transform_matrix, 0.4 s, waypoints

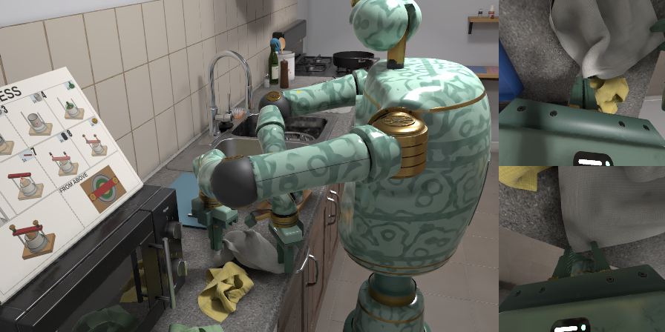R 277 100 13, 0 0 -100, 51 -86 0, 34. L 445 139 77, 2 0 -100, -90 43 -2, 2. Base. Camera 128 1126 726, 20 -90 -39, -98 -21 -4
right matrix: 0.863 0.506 -0.003 0.277 0.506 -0.863 -0.003 0.100 -0.004 0.001 -1.000 0.013; gripper: 0.034
left matrix: -0.432 -0.902 0.017 0.445 -0.902 0.432 -0.001 0.139 -0.006 -0.015 -1.000 0.077; gripper: 0.002
base: 0.000 0.000 0.000

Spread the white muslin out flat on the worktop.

right matrix: 0.862 0.506 -0.001 0.277 0.506 -0.862 -0.002 0.100 -0.002 0.001 -1.000 0.011; gripper: 0.024
left matrix: -0.432 -0.902 0.017 0.445 -0.902 0.432 -0.001 0.139 -0.006 -0.016 -1.000 0.077; gripper: 0.000
